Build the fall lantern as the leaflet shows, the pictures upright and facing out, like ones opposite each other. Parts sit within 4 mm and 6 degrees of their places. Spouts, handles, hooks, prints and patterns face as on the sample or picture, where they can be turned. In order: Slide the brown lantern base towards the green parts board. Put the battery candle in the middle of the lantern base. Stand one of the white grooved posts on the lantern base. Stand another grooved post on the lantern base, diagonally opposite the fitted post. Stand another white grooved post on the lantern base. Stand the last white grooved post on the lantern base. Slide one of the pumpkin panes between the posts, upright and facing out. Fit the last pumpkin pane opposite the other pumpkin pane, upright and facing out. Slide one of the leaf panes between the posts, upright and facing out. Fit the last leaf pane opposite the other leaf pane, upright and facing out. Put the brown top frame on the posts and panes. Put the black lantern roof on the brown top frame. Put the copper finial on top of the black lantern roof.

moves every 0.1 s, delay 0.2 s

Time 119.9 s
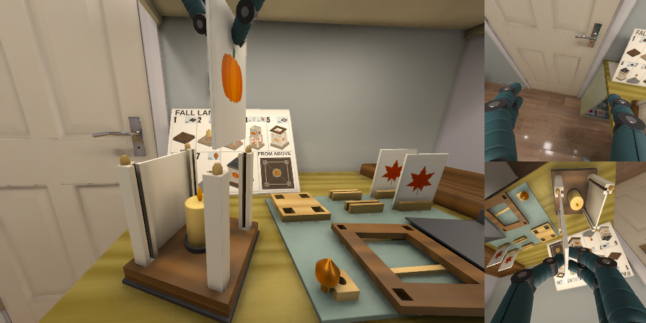C514 R498477302509587548404494529000t500492645i512507646m488507646e564409266 L383473283486564576598499518126t500575645i512426647m488426647e359493201 E500514

R502509503
R501508501501499500500
R500507500
R500504500
hold
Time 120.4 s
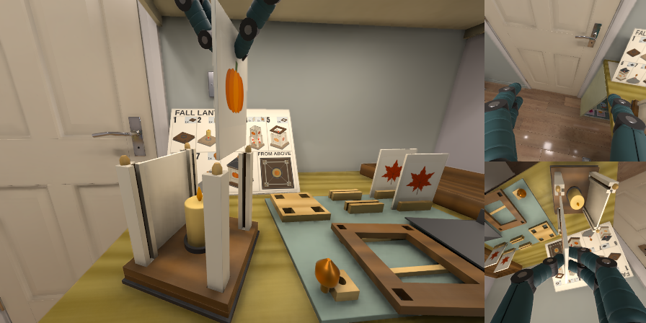C514 R498481303507586550404493527000t500492645i512507646m488507646e566410267 L383473283486564576598499518126t500575645i512426647m488426647e359493201 E500514

hold
R500500500
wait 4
R500501501499500500500
R500502501498500500500
R500502501498501500500
hold
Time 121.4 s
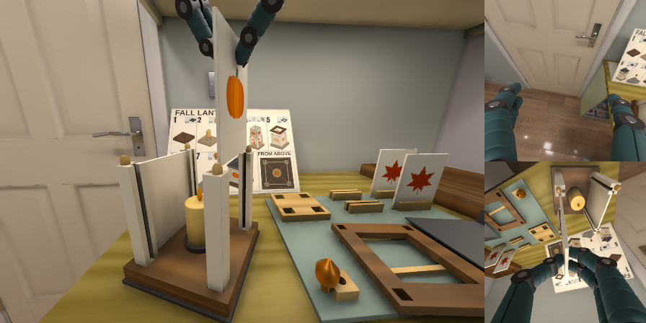C514 R499482303507586550404493526000t500492645i512507646m488507646e566411268 L383473283486564576598499518126t500575645i512426647m488426647e359493201 E500514

R500500500499500500500
hold
R500500500
hold
hold
